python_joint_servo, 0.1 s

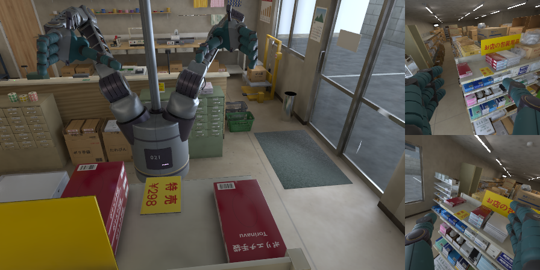R joints -10 -50 -14 147 53 27 -13, 431 -187 307, 85 51 -14, 53 -81 26, 202, tips 0 -119 232, 37 116 235, 0 116 235, -37 116 235. L joints -18 -66 -17 142 -9 32 58, 375 320 295, 93 -28 -25, -31 -95 -9, 169, tips 0 102 233, 37 -95 235, 0 -95 235, -37 -95 235. Torso joints 474. Camera 1327 130 534, -85 9 -52, 11 99 -1
right.servo_j([-0.168, -0.878, -0.248, 2.560, 0.927, 0.469, -0.226])
right.gripper.move(0.202)
right.move_thumb(0.000, -0.119, 0.232)
right.move_index(0.037, 0.116, 0.235)
right.move_middle(0.000, 0.116, 0.235)
right.move_ring(-0.037, 0.116, 0.235)
left.servo_j([-0.306, -1.148, -0.292, 2.481, -0.165, 0.555, 1.007])
left.gripper.move(0.169)
left.move_thumb(0.000, 0.102, 0.233)
left.move_index(0.037, -0.095, 0.235)
left.move_middle(0.000, -0.095, 0.235)
left.move_ring(-0.037, -0.095, 0.235)
torso.move(0.474)

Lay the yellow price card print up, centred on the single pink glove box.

right.servo_j([-0.169, -0.877, -0.250, 2.559, 0.926, 0.471, -0.227])
left.servo_j([-0.236, -1.008, -0.227, 2.472, -0.146, 0.531, 1.069])
left.gripper.move(0.154)
left.move_thumb(0.000, 0.095, 0.233)
left.move_index(0.037, -0.084, 0.235)
left.move_middle(0.000, -0.084, 0.235)
left.move_ring(-0.037, -0.084, 0.235)
